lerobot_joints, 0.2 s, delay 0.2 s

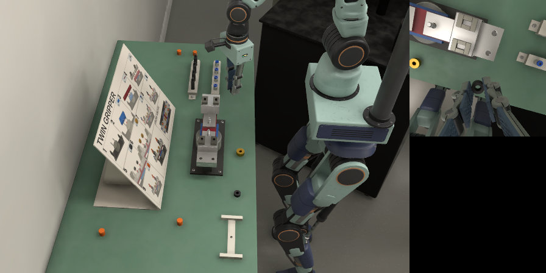R joints -11 6 -13 137 2 37 -36, 338 -11 149, 0 0 -100, 54 -84 0, 19. Torso joints 417. Base. Camera 360 1154 1144, 4 -69 -73, -100 -7 1
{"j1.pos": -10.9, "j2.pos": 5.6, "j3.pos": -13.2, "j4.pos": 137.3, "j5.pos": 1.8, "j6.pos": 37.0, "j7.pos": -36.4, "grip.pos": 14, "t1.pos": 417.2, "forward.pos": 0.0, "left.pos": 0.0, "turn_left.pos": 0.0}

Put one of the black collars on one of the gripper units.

{"j1.pos": -16.3, "j2.pos": 7.7, "j3.pos": -6.9, "j4.pos": 127.9, "j5.pos": 1.1, "j6.pos": 44.7, "j7.pos": -40.1, "grip.pos": 7, "t1.pos": 417.1, "forward.pos": 0.1, "left.pos": 0.1, "turn_left.pos": 0.0}
